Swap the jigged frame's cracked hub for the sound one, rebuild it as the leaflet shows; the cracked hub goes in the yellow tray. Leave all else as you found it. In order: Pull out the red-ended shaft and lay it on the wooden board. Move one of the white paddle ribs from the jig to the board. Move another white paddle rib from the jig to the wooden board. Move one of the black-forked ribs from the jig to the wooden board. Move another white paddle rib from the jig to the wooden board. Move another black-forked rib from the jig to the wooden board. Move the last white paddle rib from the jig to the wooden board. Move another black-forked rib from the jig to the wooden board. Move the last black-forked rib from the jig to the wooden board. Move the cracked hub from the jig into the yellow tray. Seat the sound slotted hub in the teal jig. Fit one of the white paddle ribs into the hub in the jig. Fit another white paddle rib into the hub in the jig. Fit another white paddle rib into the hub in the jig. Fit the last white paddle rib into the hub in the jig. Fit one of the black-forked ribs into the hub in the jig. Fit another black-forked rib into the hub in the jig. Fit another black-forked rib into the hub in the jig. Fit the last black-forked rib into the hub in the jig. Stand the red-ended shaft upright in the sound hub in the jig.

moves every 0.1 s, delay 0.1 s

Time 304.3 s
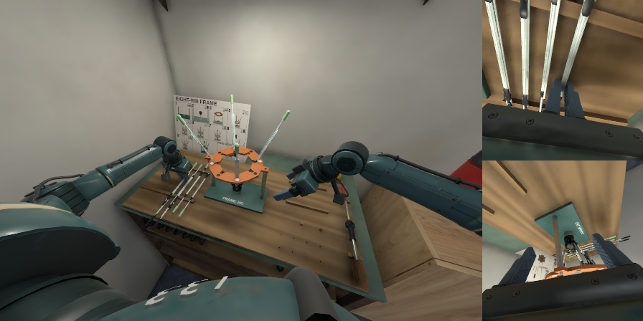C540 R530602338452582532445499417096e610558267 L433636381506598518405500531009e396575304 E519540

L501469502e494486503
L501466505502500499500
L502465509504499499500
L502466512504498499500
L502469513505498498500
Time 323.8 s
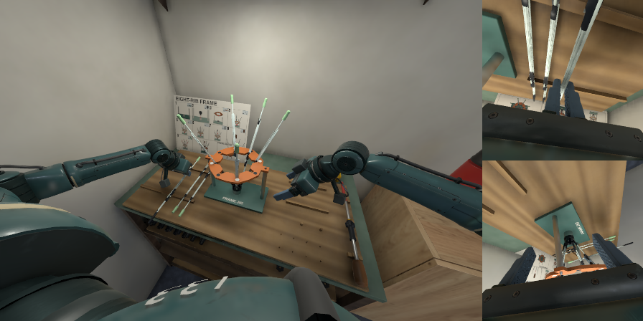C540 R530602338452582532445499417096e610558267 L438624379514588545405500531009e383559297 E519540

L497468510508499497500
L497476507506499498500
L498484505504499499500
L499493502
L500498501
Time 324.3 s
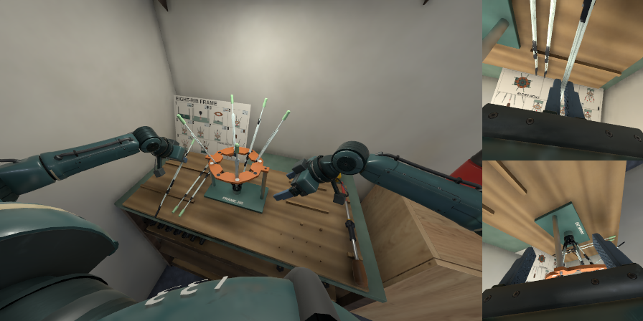C540 R530602338452582532445499417096e610558267 L437611383516582554404499529008e380556296 E519540

hold
hold
L499494501
L499485502501500499500
L497472503503499499500
L495460504505498499500
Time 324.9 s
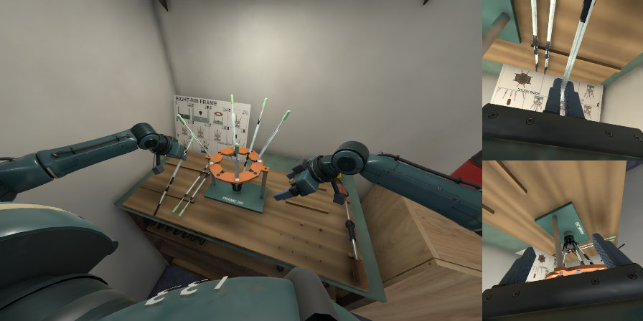C540 R530602338452582532445499417096e610558267 L437606384516582555404500528008e380554295 E519540

L493450506507498498500
L491443509510497497500
L489441510512496496500
L488440510514496496500
L492438508517496496500
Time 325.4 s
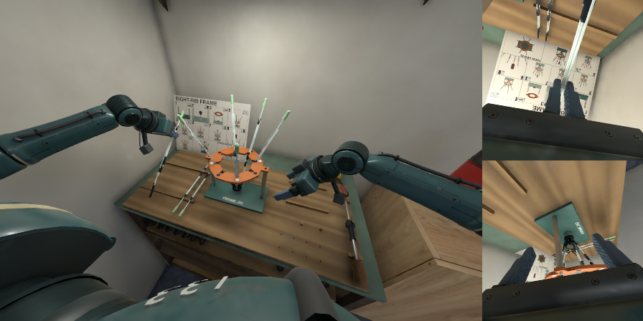C540 R530602338452582532445499417096e610558267 L432577388516570570403500523008e376546290 E519540

L499438504518497496500
L506438499520498496500
L511439495521499496500
L516439491522501496500
L520440487523502496500
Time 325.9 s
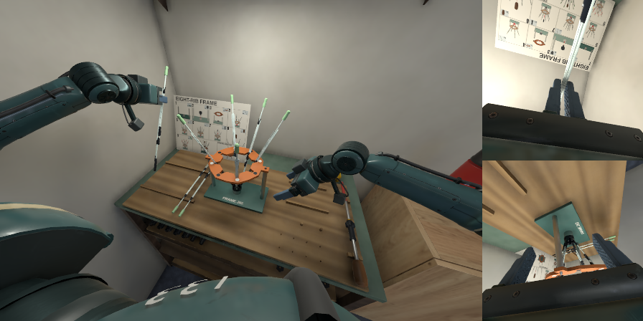C540 R530602338452582532445499417096e610558267 L434543388517539590402500519008e374541286 E519540

L524443483524502495500
L527445479525502494500
L531453473527504494500
L534461468529506493500
L536480465526509493500
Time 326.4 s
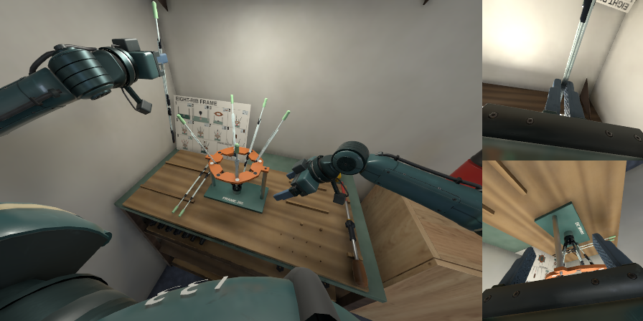C540 R530602338452582532445499417096e610558267 L448514377524491597403500524008e374540286 E519540

L537498463523512493500
L536515464519515493500
L534529466514516494500
L532540469510517495500
L528544473508517496500
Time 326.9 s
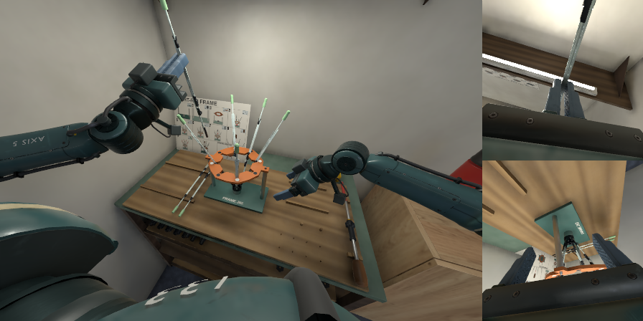C540 R530602338452582532445499417096e610558267 L467519357542455579412501547008e374545287 E519540

L523544478506515497500e506519508
L518543484505512497500
L511540491504508498500
L503538498
L500529501500501500500
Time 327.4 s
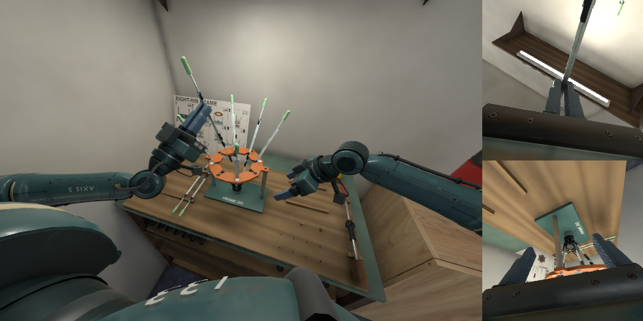C540 R530602338452582532445499417096e610558267 L477544348555445563425500566008e377556290 E519540

L500520501
L500511501
hold
hold
L500505498
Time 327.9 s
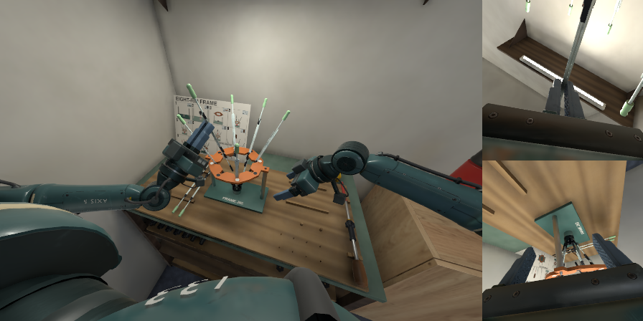C540 R530602338452582532445499417096e610558267 L477550348555445563425500566008e378558290 E519540

L501511497
L501519495
L502526494
L502529495
L501527497
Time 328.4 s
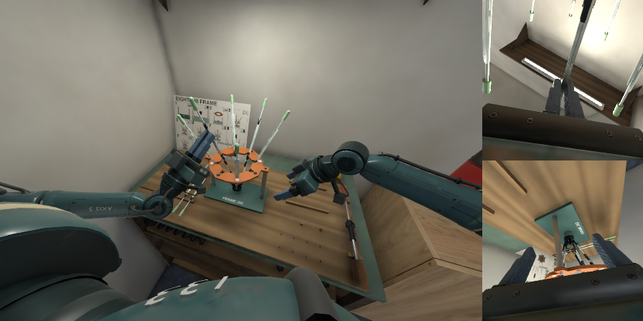C540 R530602338452582532445499417096e610558267 L478561345555445563425500566008e380564290 E519540

L500521499
L500515500
L500511500
L500508500
L500505500
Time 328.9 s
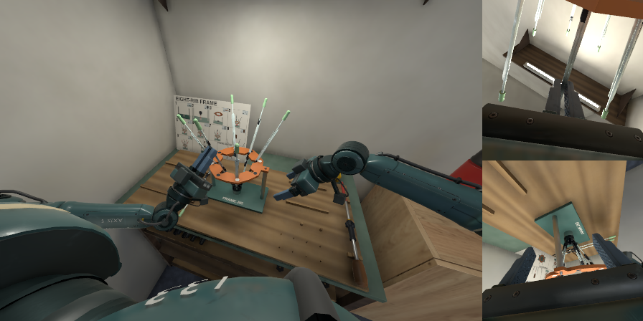C540 R530602338452582532445499417096e610558267 L478569345555445563425500566008e381568290 E519540

hold
hold
hold
L500503500501499500500
L499507499502499499500
L497508497503500498500
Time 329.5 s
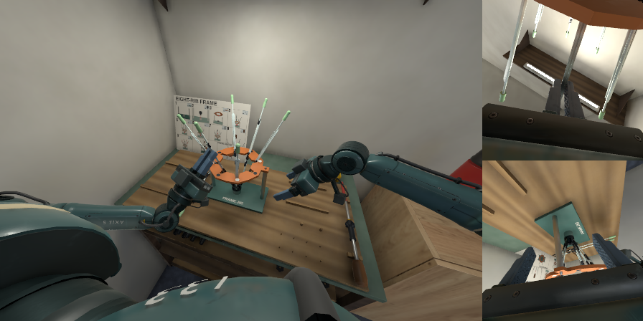C540 R530602338452582532445499417096e610558267 L477571345554444563424500566008e382570290 E519540

L495508494504500497500
L494507494504500497500
L496505495503500497518
L497504498
hold
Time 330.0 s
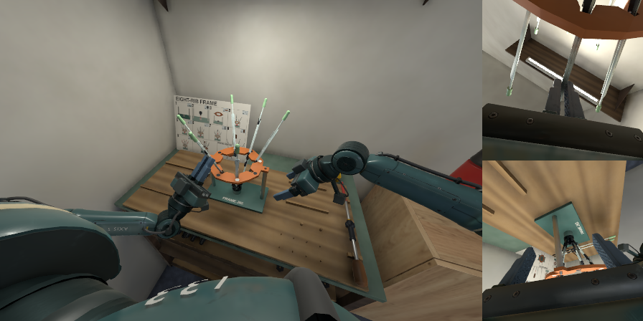C540 R530602338452582532445499417096e610558267 L475574342552439560425501566016e383573290 E519540

hold
hold
hold
L500501500
L497504496
L494508492500500501500
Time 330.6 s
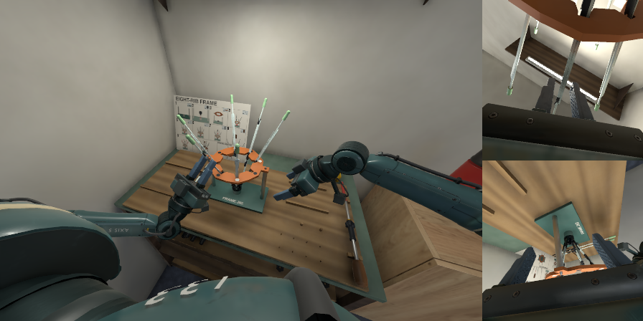C540 R530602338452582532445499417096e610558267 L475575341552439560425501566026e383573289 E519540

L494516486497501503500
L500523480493503507500
L514528477487506513500
L527529479482508519500
L534530481479510522500
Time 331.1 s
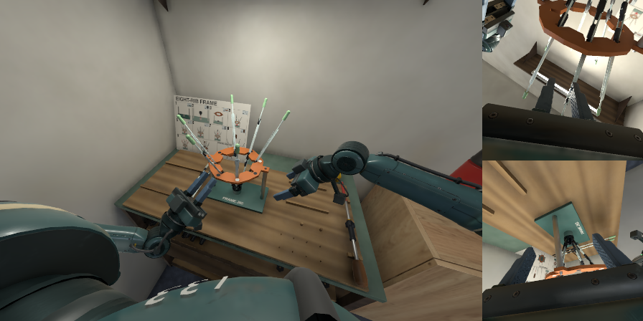C540 R530602338452582532445499417096e610558267 L481589330569467565431499573026e379569286 E519540

L534530483479511524496
L527535490479510525500
L518540499480510526500
L506544509482509525500e501488511
L495546518484508524500e503486515
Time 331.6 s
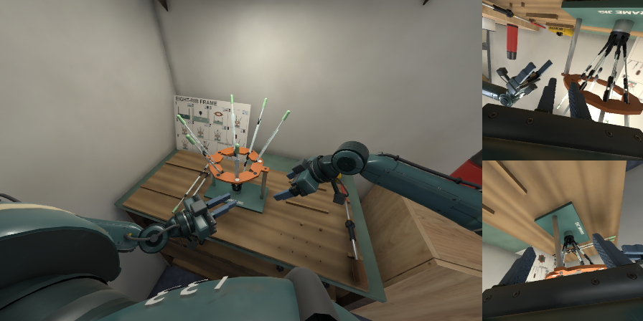C540 R530602338452582532445500417096e610558267 L491608329582520554445499583022e379564289 E519540

L485542523486504521500e502485514
L478535525488500518500e503484514
L473529526489497517500
L467521526488492516500
L462514524488487516500
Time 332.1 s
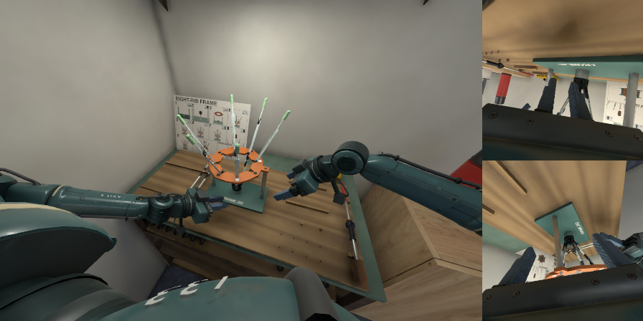C540 R530602338452582532445499417096e610558267 L479626342567558546444500583022e381555296 E519540

L456507523488482515500
L449499521486477515500
L445494519484474513500
L447491516484473511500
L453493515486475509500
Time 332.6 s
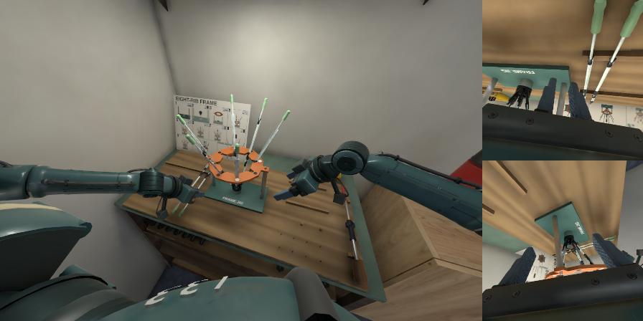C540 R530602338452582532445499417096e610558267 L452625353529583547415500552022e377546293 E519540

L461497514488479506500
L474503512491485503500
L490509509496493502500
L499510506499498501500
hold
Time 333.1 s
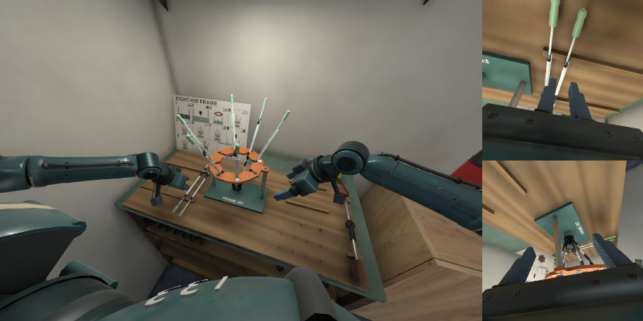C540 R530602338452582532445499417096e610558267 L440627359513591540405500532022e378546295 E519540

hold
hold
L501504502
L501508504
L502513506e506500510
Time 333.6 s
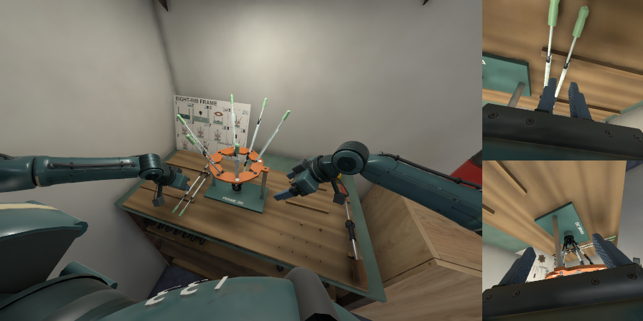C540 R530602338452582532445499417096e610558267 L441629360513591540405500532022e379547296 E519540

L502517508
L502518509
L502517507
L501511505
L501506503500500500478
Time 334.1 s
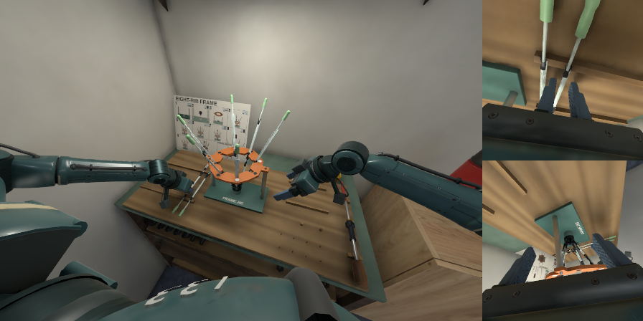C540 R530602338452582532445499417096e610558267 L442638364513591540405500532022e383549301 E519540

L501504501
L501502501
hold
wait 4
L500499500
L500494500
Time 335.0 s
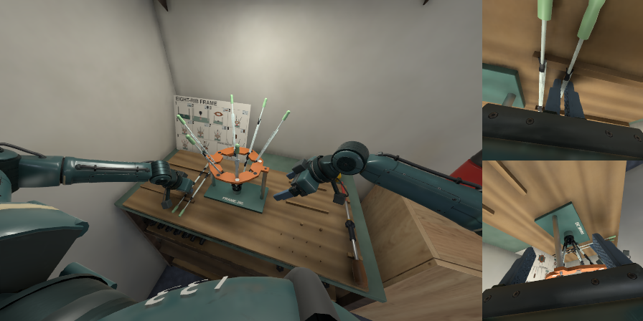C540 R530602338452582532445499417096e610558267 L442639364513591540405500532008e384549302 E519540

L500488499
L500479497
L500471494499499501500
L501470485496496501500
L502474476494494501500
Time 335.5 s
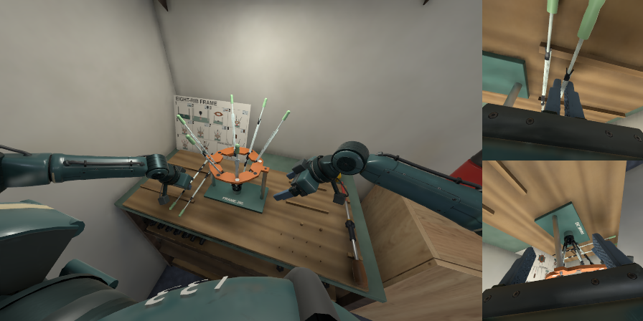C540 R530602338452582532445499417096e610558267 L442628362512591539405499530008e381546298 E519540

L502477471493493502500
L503478470492492502500
L503479469491491502500
L503480471492491501500
L502485478494493501500
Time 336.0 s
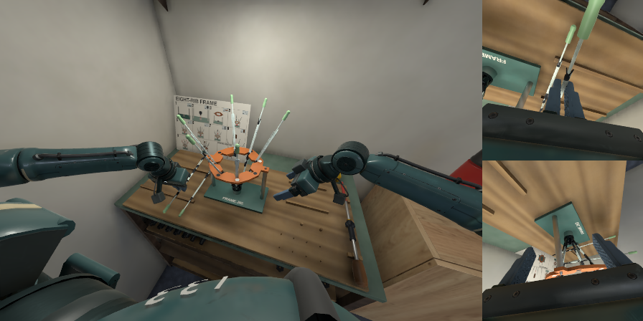C540 R530602338452582532445499417096e610558267 L443614345504596527401500514008e378543293 E519540

L501491486496496501500
L501496494
L501499498499500500500
hold
hold
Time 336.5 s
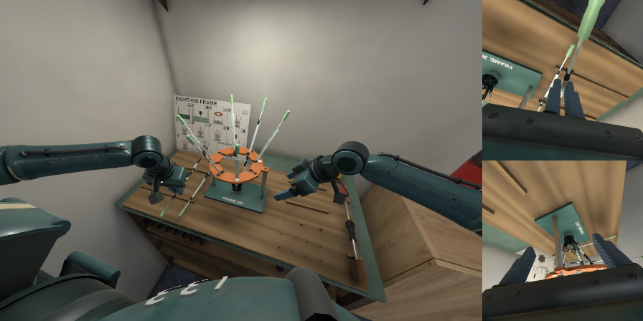C540 R530602338452582532445499417096e610558267 L444612341502597523401499511008e377543293 E519540

L500497496498498500500
L501493490496496500500
L502486481494493500500
L503479471490490500500
L503472462486486499500
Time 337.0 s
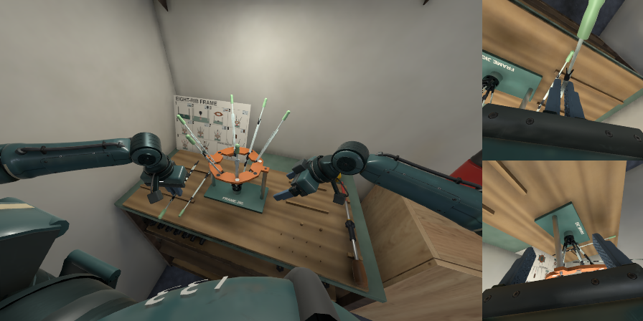C540 R530602338452582532445499417096e610558267 L444607335501599516400500503008e377542292 E519540

L504466456483483498500
L504460456481480497500
L505456460480477496500
L508451469480475494500
L511448480481473492500
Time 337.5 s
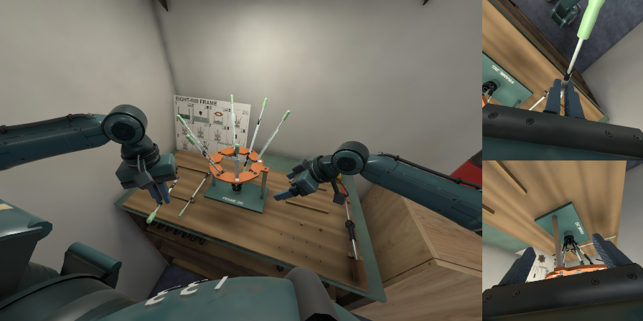C540 R530602338452582532445499417096e610558267 L447586313506599485406501466008e375540289 E519540

L514445493483472491500
L517443503486472490500
L519444512489473491500e506489509
L520446519492474492500
L521448524494476493500
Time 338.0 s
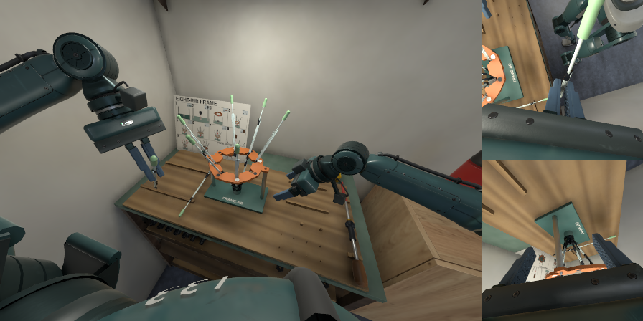C540 R530602338452582532445500417096e610558267 L456554314536589472438500421008e378535293 E519540

L522449527496477493500
L523451529497478494500
L524452530498479495500e518479519
L525454531499481495500e520477518
L527456531499483494500e523477518
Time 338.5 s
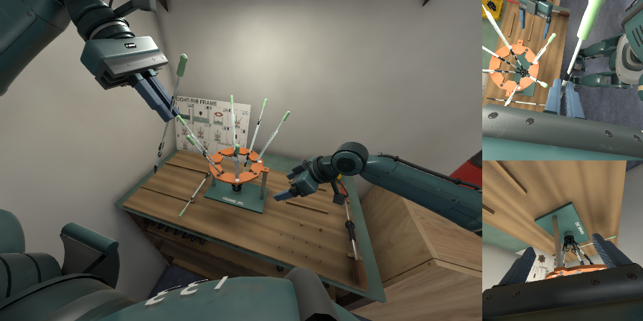C540 R530602338452582532445499417096e610558267 L467530328552584484471499404008e388525304 E519540

L533461531499486493500e526478519
L539470529499491493500e529481520
L545489524499501493500e531489522
L549508519500511494500e532498523
L547525513500519495500
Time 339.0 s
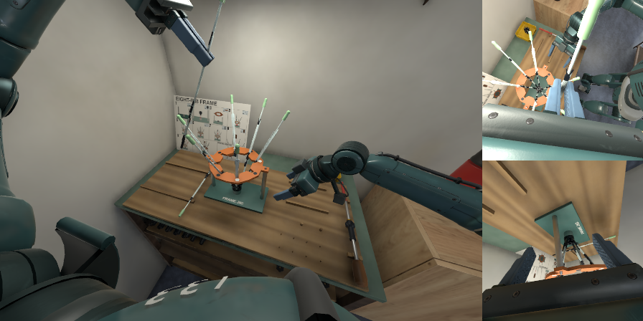C540 R530602338452582532445500417096e610558267 L488516343563577488482499402008e404517316 E519540

L542535508499524496500
L537540507499525496500
L533540508499523497500
L528538509499519498500
L522537509500515498500
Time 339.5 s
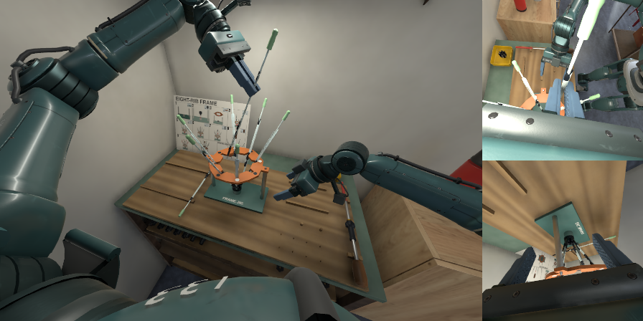C540 R530602338452582532445499417096e610558267 L511537348556572458440499420008e424526328 E519540

L514535507500508499500e517513507
L507532504e504512503
L502524502e496510500
L500517500
L499509500
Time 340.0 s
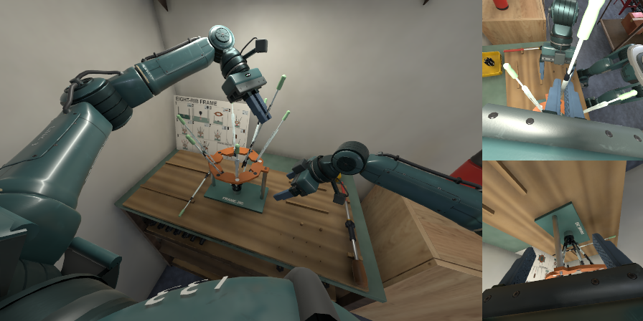C540 R530602338452582532445499417096e610558267 L515553350553571454435500424008e428532330 E519540

hold
hold
L500499500
L500500500
L499504498
L498510495
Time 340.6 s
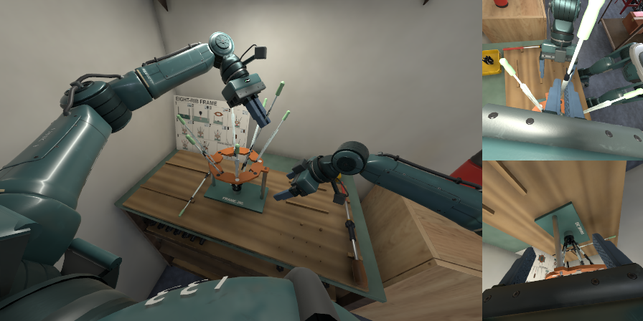C540 R530602338452582532445499417096e610558267 L514555349553571454435500424008e427532330 E519540

L496518491500501501500
L495525489
L496528492
L498527495
L499522498
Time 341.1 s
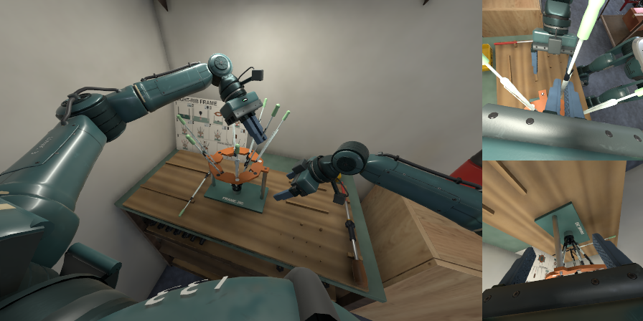C540 R530602338452582532445499417096e610558267 L512567345552572454434499425008e422539329 E519540

L500516499
L500510500
L500508501
hold
L500502500
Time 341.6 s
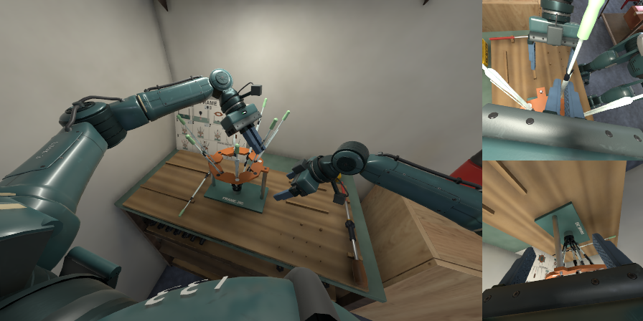C540 R530602338452582532445499417096e610558267 L512572345552572454434499425008e421541329 E519540

hold
hold
L500503500501500500500
L501507499501500501500e500498501
L504509497502500503500
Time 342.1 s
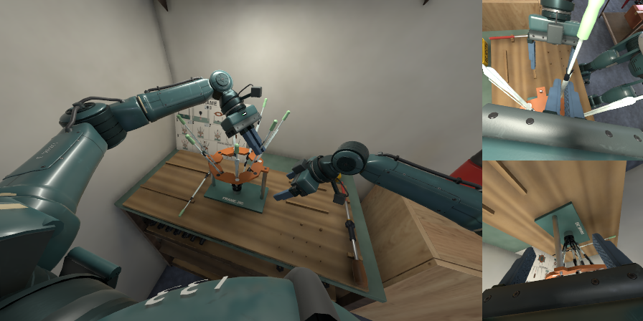C540 R530602338452582532445499417096e610558267 L513575345551573454434499425008e421541329 E519540

L506508495503500504500
L506507495504500504500
L504505497503500503518
L502503499
L501502499
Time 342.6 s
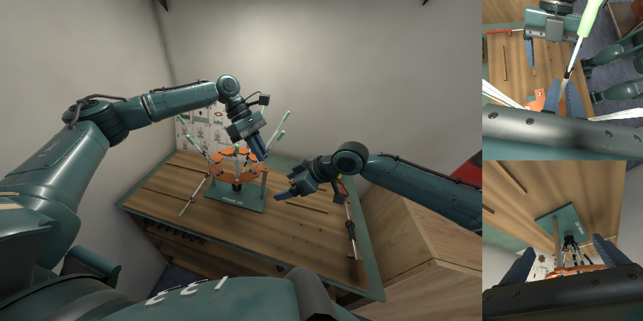C540 R530602338452582532445499417096e610558267 L515577343548577458434499425020e423540329 E519540

L501501499
hold
hold
L499499501
L497495503
L494490505501500501500
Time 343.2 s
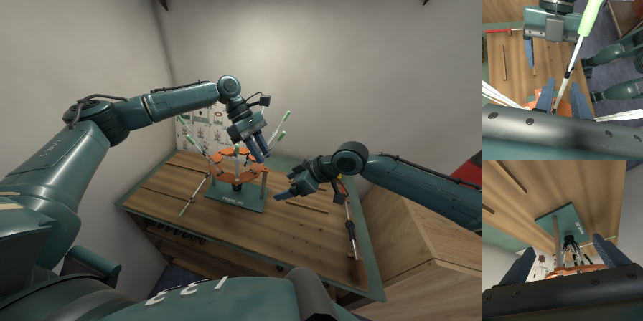C540 R530602338452582532445499417096e610558267 L515577343548577458434499425026e423540329 E519540

L487483509503501503500
L480478511507503506500
L475478511513506513500
L472481511519508520500
L472484510523509522500e505466496
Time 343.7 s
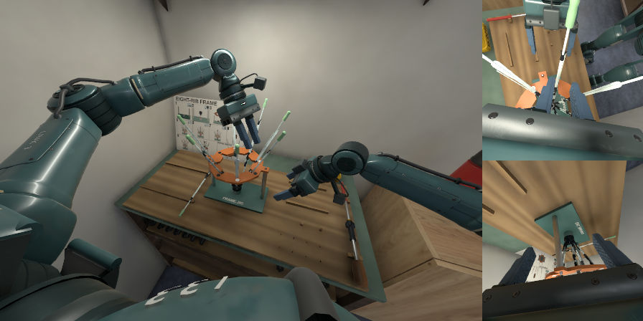C540 R530602338452582532445499417096e610558267 L504566349529591471428500430026e423530328 E519540

L471485508524510522500
L465486506524512520500
L459488504523514518496
L451492500519517513500
L446496495514519508500e453500478
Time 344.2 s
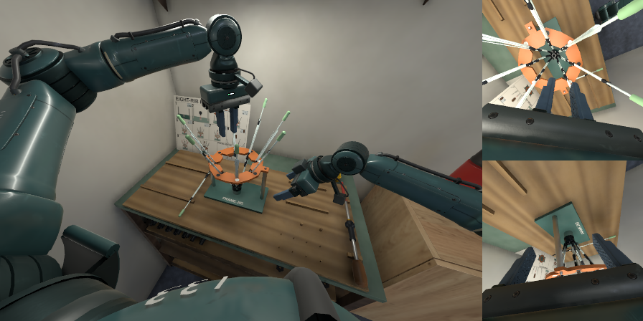C540 R530602338452582532445499417096e610558267 L480559352494599513411501454022e415519323 E519540

L444501490507520504500
L445505487502520501500
L447510486498520500500
L449515486496520500500
L454525489496519500500
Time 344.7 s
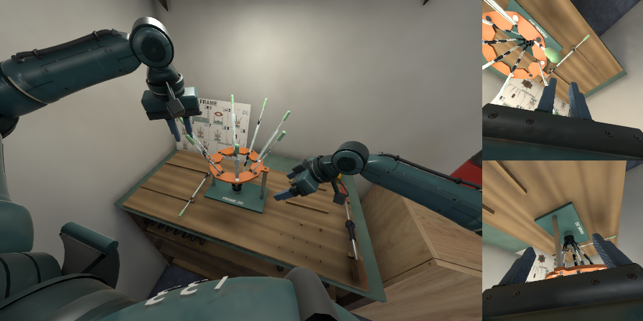C540 R530602338452582532445499417096e610558267 L453563346498599517401500486022e388528306 E519540

L460536493498519500500
L472546499501518500500
L485552505504515500500
L497555510507512500500
L505554512508509499500
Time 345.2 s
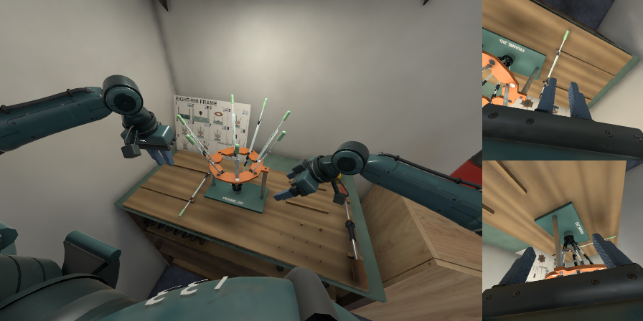C540 R530602338452582532445499417096e610558267 L441588346503598520401500517022e377539292 E519540

L510554514508507499500
L512554514508506498500
L512549514507506498500e505505511
L510544513507505498500e507503514
L509538511506504498500
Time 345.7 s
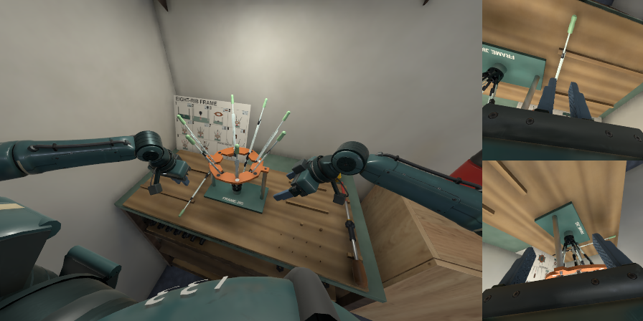C540 R530602338452582532445500417096e610558267 L446616353509594532404499529022e379543296 E519540

L508533510504503498500
L505525509
L503515506
L502507503
hold
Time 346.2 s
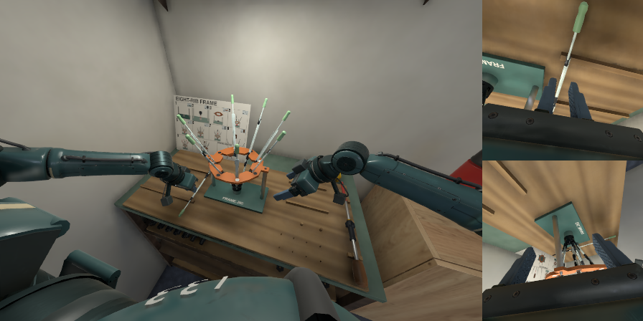C540 R530602338452582532445499417096e610558267 L448628356512593535405500532022e383545301 E519540

hold
hold
L500503502
L500508504
L501514506
L501518507
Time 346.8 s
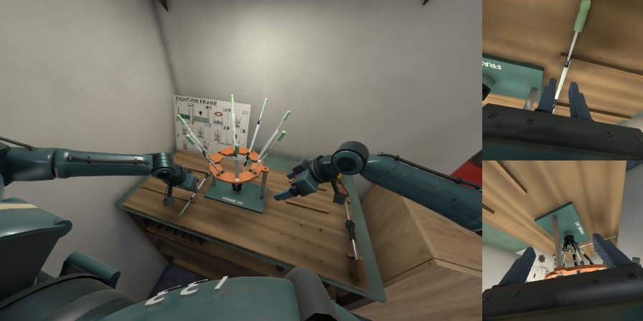C540 R530602338452582532445499417096e610558267 L448631358512593535405500532022e384546303 E519540

L501519507
L501517506501500500500
L501512505
L500507503500500500478
L500503501
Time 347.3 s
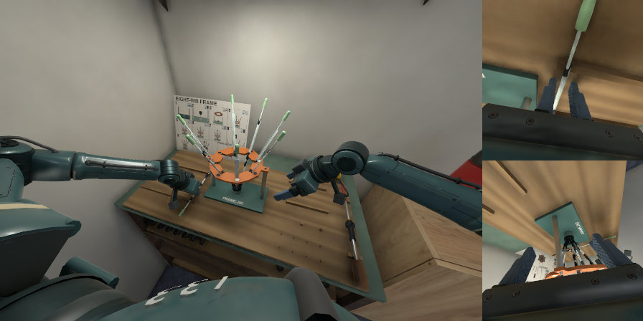C540 R530602338452582532445499417096e610558267 L449639361512593536405500532021e388549307 E519540

L500502500
hold
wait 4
L500500500
L500496500
L500489500
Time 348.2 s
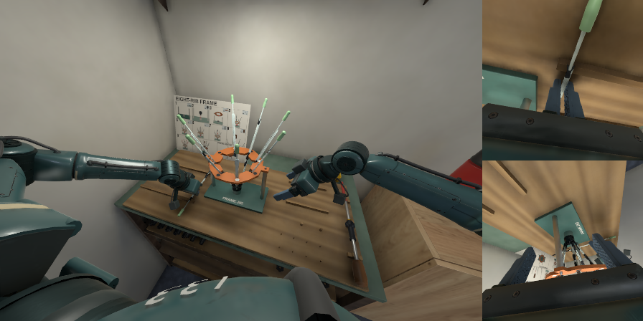C540 R530602338452582532445499417096e610558267 L449638361512593536405500532008e388548306 E519540

L500479500
L498472501500502500500
L490470503501507500500
L483473506501513499500
L475476512502519499500
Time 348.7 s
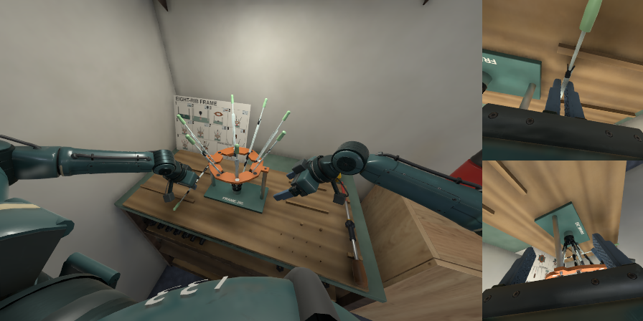C540 R530602338452582532445499417096e610558267 L446626362515592535408500539008e382544300 E519540

L471478518502524499500
L470481523502526500500
L473483527503526500500
L479485524502524500500
L485486520501520500500
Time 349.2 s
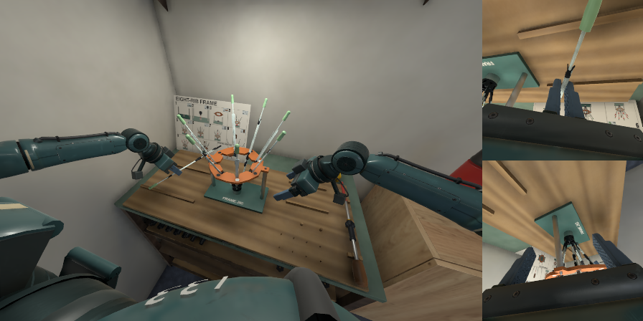C540 R530602338452582532445499417096e610558267 L431615373531591528434500575008e379543296 E519540

L491489515501514500500
L494493509500508500500e505496508
L497497504500504501500
hold
hold
